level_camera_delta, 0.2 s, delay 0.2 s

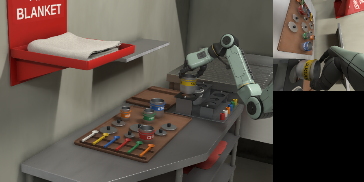R 282 519 1957, -22 77 60, -95 -1 -33, 47, tips 20 10 149, 20 100 150, 8 54 76, -14 51 67. Base. Camera 716, 1 30 95, 100 -5 0

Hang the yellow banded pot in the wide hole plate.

R508514518501500500485t500512499i501488499m500500500r500500500 B500500500
